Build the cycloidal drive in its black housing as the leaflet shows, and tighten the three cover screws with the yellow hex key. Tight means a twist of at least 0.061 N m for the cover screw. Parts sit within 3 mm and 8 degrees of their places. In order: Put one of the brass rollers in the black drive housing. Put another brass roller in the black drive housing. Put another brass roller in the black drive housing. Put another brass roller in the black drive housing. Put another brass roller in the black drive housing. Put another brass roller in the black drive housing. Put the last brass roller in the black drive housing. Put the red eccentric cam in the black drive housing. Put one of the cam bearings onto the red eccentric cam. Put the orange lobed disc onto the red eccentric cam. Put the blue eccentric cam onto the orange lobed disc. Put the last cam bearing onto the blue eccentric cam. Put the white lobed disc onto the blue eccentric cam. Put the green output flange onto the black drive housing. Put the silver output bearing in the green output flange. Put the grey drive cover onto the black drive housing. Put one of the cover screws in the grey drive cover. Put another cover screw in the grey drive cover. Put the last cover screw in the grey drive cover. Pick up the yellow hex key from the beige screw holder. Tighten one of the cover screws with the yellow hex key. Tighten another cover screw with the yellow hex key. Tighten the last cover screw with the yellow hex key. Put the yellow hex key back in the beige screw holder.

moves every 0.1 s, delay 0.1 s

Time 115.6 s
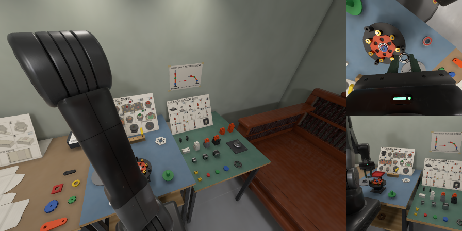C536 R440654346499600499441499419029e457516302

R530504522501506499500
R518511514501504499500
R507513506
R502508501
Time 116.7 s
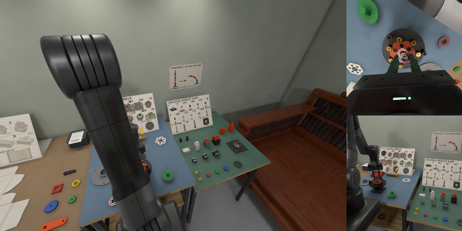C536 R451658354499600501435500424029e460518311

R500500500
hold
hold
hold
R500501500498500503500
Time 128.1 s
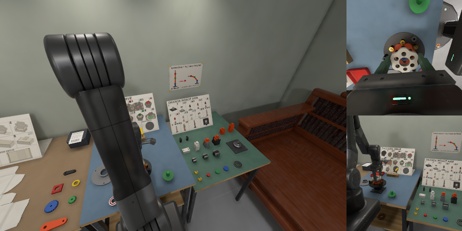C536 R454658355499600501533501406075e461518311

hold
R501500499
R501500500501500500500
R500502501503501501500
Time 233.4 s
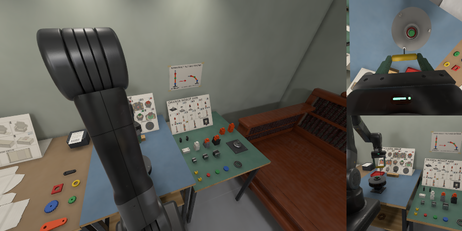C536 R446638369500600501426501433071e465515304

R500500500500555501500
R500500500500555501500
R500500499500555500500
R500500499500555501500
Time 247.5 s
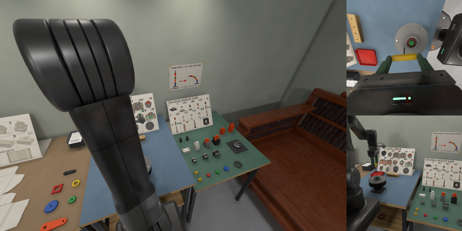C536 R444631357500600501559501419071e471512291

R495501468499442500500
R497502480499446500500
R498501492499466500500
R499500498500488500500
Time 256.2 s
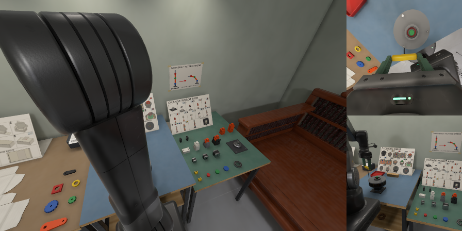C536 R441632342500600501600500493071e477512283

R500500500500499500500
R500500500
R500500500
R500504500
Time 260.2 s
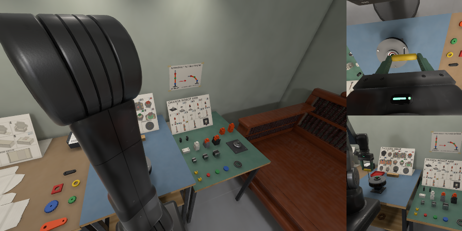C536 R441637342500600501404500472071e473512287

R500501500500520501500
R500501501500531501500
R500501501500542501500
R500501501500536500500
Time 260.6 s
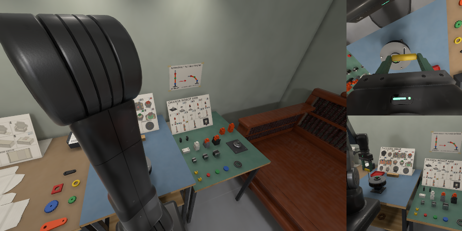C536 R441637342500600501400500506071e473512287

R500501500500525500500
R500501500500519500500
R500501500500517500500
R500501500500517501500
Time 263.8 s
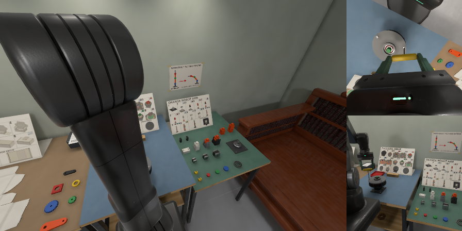C536 R441636342500600500439500421071e474512286

R501500499500445500500
R500500500500445500500
R500500500500446500500
R500500500500446500500
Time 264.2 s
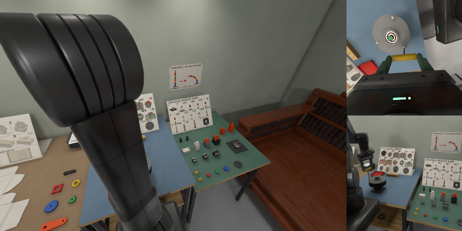C536 R441636342500600500517500402071e474512286

R501500500500445500500
R501499500501445500500
R501499500501445500500
R500500500500445500500
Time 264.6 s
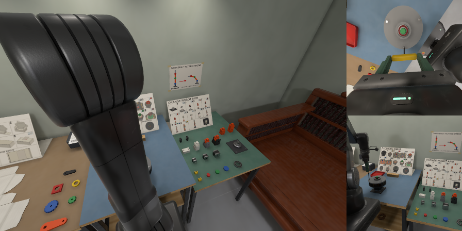C536 R441636342500600501584500445071e474512286

R500500500500446500500
R500500500500450500500
R500500500500468500500
R500500500500488500500
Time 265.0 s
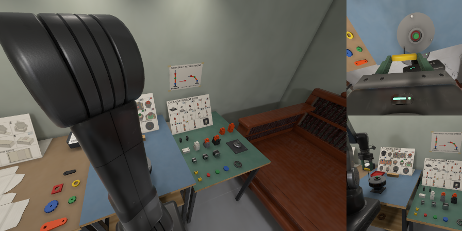C536 R441636342500600501598500522071e474512286

hold
hold
R501500500
R501501500
R501503500
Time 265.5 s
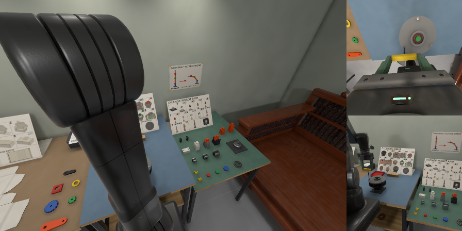C536 R441636342500600501595500532071e474512286

R500505500500503500500
R500504500500522500500
R500501500500543499500
R500501500500553500500
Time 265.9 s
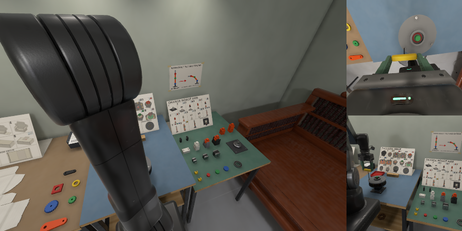C536 R441637342499600501598500519071e473512287

R501501500500555500500
R501501500500556500500
R500501500500556500500
R500501500500555500500
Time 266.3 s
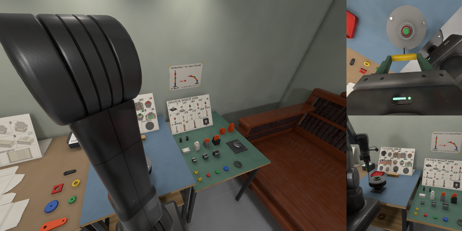C536 R441637342500600501582501442071e473512287

R500501500500555500500
R500501500500556501500
R500501500500556501500
R500501500500555500500
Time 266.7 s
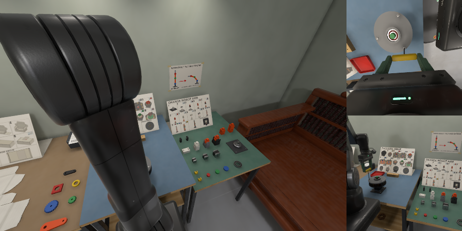C536 R441637342500600501513501401071e473512287

R500501500500555500500
R500501500500555501500
R500501500500555501500
R500501500500556501500
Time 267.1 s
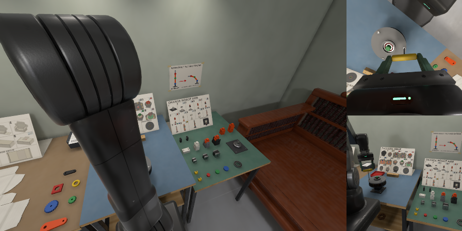C536 R441637342500600501437501422071e473512287

R500501500500556500500
R500501501500555500500
R500501501500555501500
R500501501500556501500
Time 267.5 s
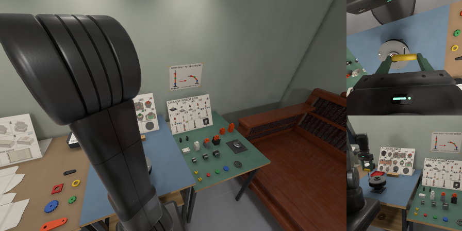C536 R441637342500600501400500494071e473512287

R500501500500556501500
R500501500500555500500
R500501500500555500500
R500501500500555500500
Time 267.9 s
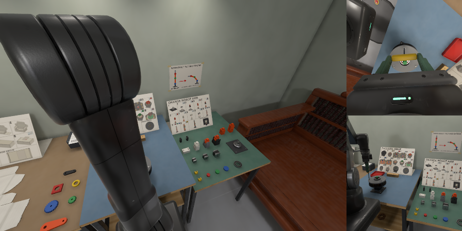C536 R441637342500600500427500569071e473512287

R501501500500556501500
R501501500500556501500
R501501500500552500500
R500501500500532499500
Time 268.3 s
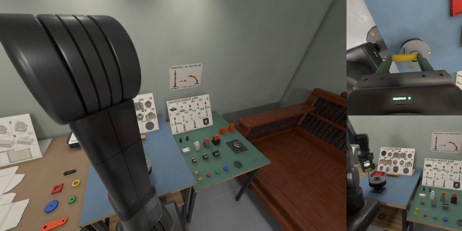C536 R441637342499600500501500600071e473512287

R500501500500512499500
hold
hold
R501498500500477500500
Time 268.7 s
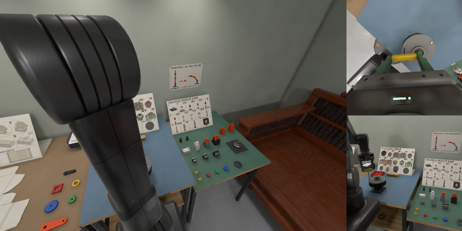C536 R441637342500600500530500595071e473512287

R501495500500454500500
R500496500500446500500
R500498500500446500500
R500500500500446500500
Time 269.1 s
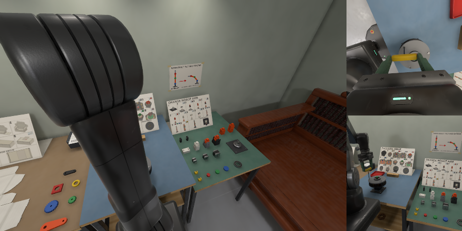C536 R441636342500600500477500597071e474512286

R500500500500446500500
R500500499500445500500
R500499499500445500500
R501499500500445500500
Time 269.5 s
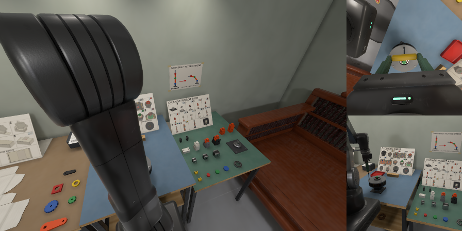C536 R441636342500600500413500549071e474512286

R501500500500445500500
R500500500500446499500
R500500500501446499500
R500500500500445500500
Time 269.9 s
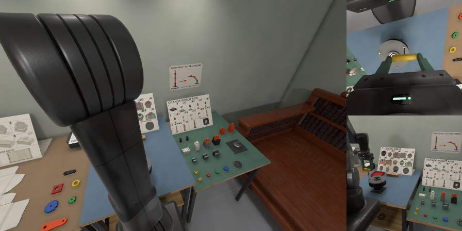C536 R441636342500600500405500470071e474512286

R501500500500445500500
R501500500500445500500
R501500499500445500500
R500499500500446500500
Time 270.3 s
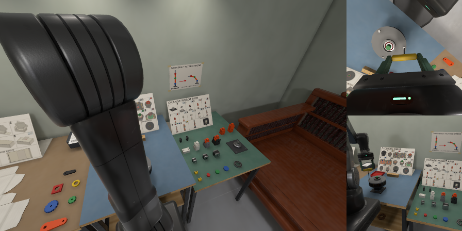C536 R441636342500600500457500410071e474512286

R500499500500446500500
R500500500501445500500
R501500500501445500500
R501500500500445499500
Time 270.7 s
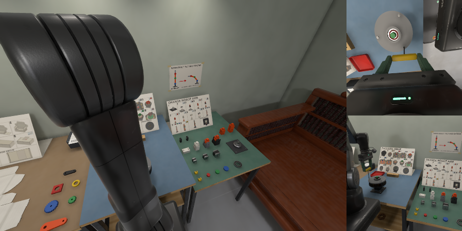C536 R441636342500600500537501407071e474512286

R500500500500446499500
R500500500500446500500
R501499500500445500500
R501499500500445500500
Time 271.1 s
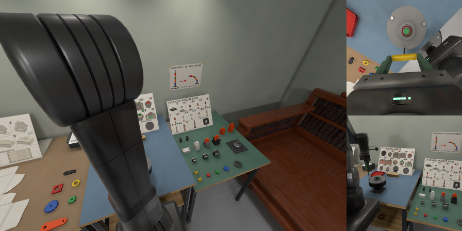C536 R441636342500600500593500463071e474512286

R500500500500449500500
R500500500500468500500
hold
R500500500500498500500
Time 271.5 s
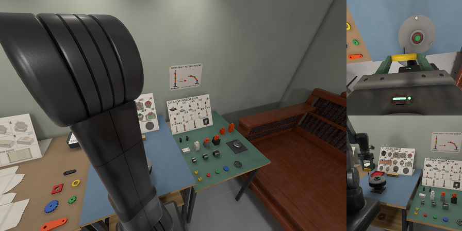C536 R441636342500600500595500530071e474512286

hold
hold
hold
R500501500
R500503500
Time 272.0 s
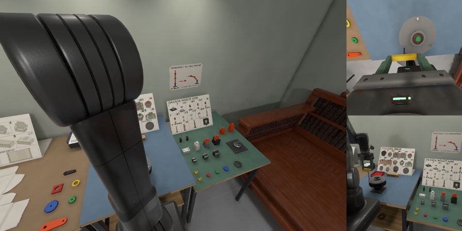C536 R441636342500600500595500532071e474512286

R500505500500504500500
R500503500500523500500
R500501500500543500500
R500501500500553501500
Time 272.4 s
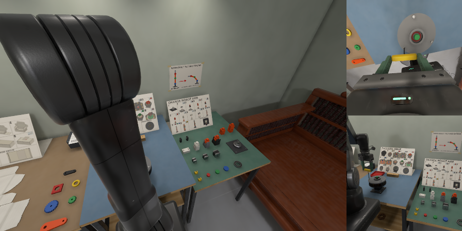C536 R441638342500600501600500509071e473512287

R500501500500555501500
R500501500500555500500
R500501500500552500500
R500501500500540500500
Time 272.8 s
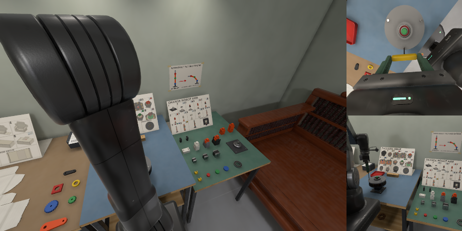C536 R441638342500600501576500435071e473512287

R500501500500527501500
R500501500500520501500
R500501500500519500500
R500501500500519500500
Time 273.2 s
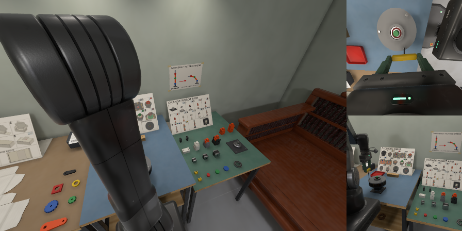C536 R441638342500600501544501410071e473512287

R500501500500521500500
R500501500500533501500
R500501500500547501500
R500501500500554501500
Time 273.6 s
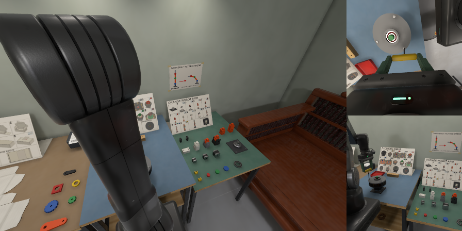C536 R441638342500600500503500400071e473512287

R500501500500555500500
R500501500500555500500
R500501500500555501500
R500501500500555501500
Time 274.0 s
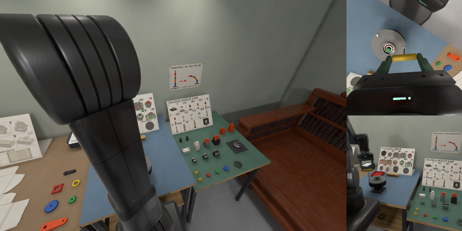C536 R441638342500600500429500429071e473512287

R500501500500556500500
R500501500500556500500
R500501500500555501500
R500501500500555501500
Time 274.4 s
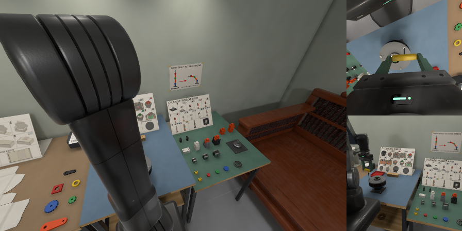C536 R441638342500600500400500504071e473512287

R500501501500555500500
R500501501500555500500
R500501500500556501500
R501501500501556501500
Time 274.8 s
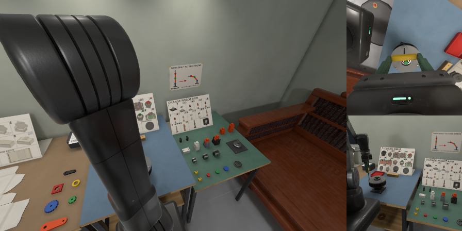C536 R441638342500600500435500576071e473512287

R501501500500555500500
R500501500500555500500
R500501500500552500500
R501501500500533500500
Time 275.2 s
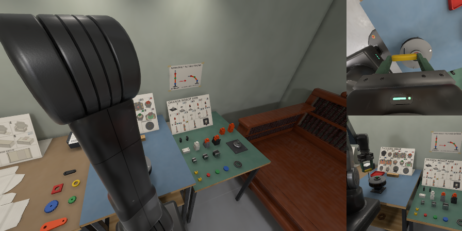C536 R441638342500600500511500599071e473512287

hold
hold
hold
R500498500500477500500
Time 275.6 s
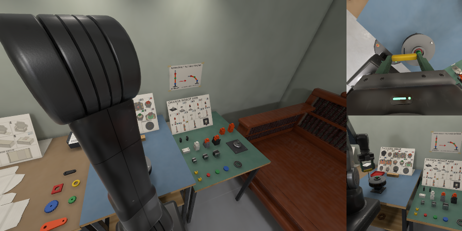C536 R441638342500600500530500596071e473512287

R500495500500455499500
R500496500500446499500
R500498500500446500500
R500500500500446500500
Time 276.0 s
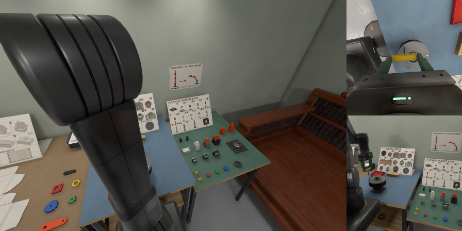C536 R441636342500600500467500594071e473512286

R501500500500446500500
R501500499500445500500
R500499500500445500500
R500499500500445500500
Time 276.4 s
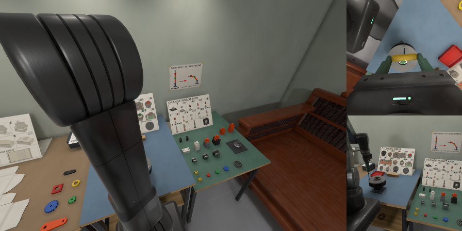C536 R441636342500600500408500540071e474512286

R500500500500446500500
R500500500500446500500
R500500500500445499500
R501500500500445499500
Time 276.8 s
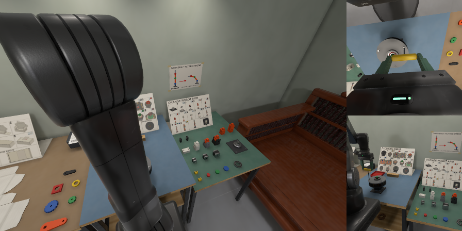C536 R441636342500600500408500461071e474512286

R501500499500445500500
R501500499500446500500
R500499500500446500500
R500499500500445500500
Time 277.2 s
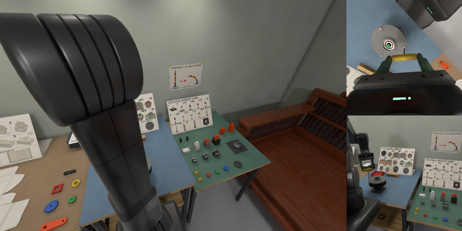C536 R441636342500600500466500406071e474512286

R500500500501445500500
R501500500501446500500
R500500500500446500500
R500500501500445499500
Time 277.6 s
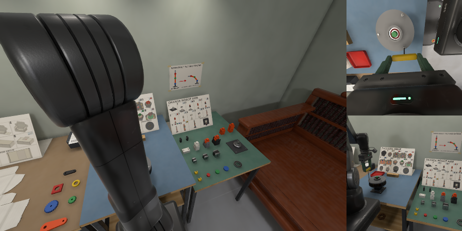C536 R441636342500600501545501411071e474512286

R500500501500445499500
R500499500500445500500
R501499500500446500500
R501500500500446500500
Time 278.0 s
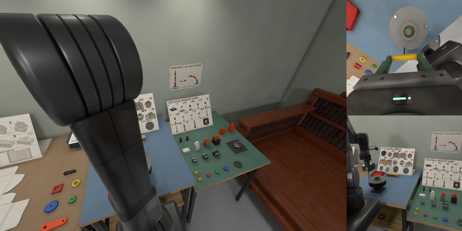C536 R441636342500600500596500473071e474512286

R500500500500449500500
R500500500500468500500
R500500499500488500500
hold
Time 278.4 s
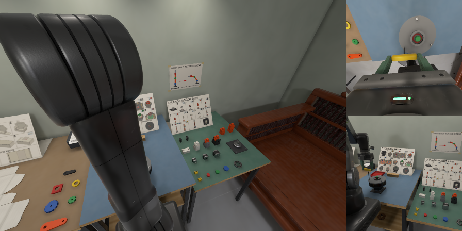C536 R441636342500600500595500531071e474512286

hold
R501503501
R501505501500504500500
R500504500500523500500
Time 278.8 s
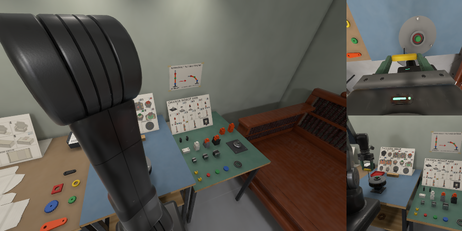C536 R441637343500600500595500531071e473512287

R500502500500543500500
R500501500500552500500
R500501500500555500500
R500501499500555500500
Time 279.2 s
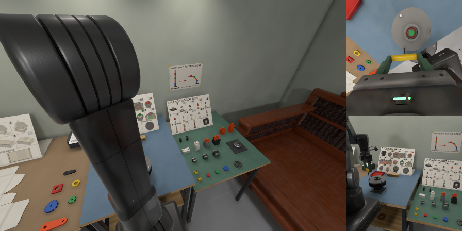C536 R441638343500600500595500469071e473512287

R500501499500553501500
R500501499500540501500
R500501500500526500500
R500501500500520500500
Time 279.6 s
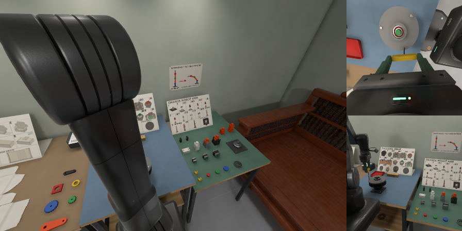C536 R441638342500600501555501417071e473512287

R500501500500518500500
R500501500500518500500
R500501500500521500500
R500501500500533501500
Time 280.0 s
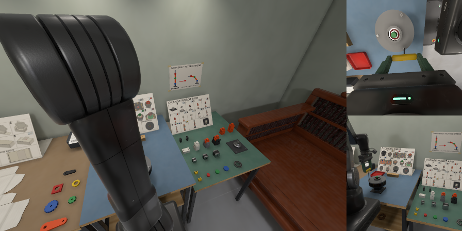C536 R441638342500600501530501405071e473512287

R500501500500544501500
R500501500500539501500
R500501500500526500500
R500501500500520500500
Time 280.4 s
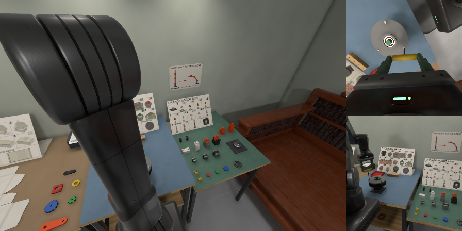C536 R441638342500600501477501403071e473512287

R500501500500518500500
R500501500500518500500
R500501500500521501500
R500501500500533501500
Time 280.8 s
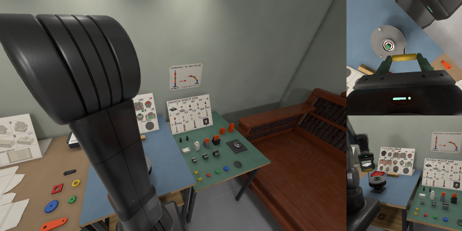C536 R441638342500600501451501413071e473512287

R500501500500547501500
R500501500500554500500
R500501500500555500500
R500501500500555501500
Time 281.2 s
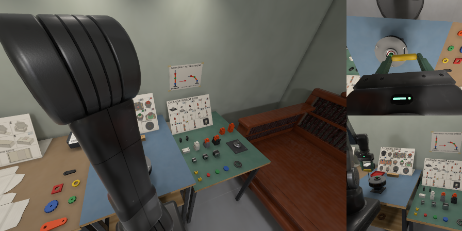C536 R441638342500600501407500465071e473512287

R500501501500555501500
R500501501500555501500
R500501501500555500500
R500501500500555500500
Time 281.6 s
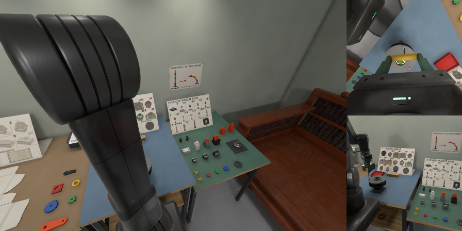C536 R441638342500600500410500544071e473512287

R500501500500555500500
R501501500501555500500
R501501500500555500500
R501501500500555500500
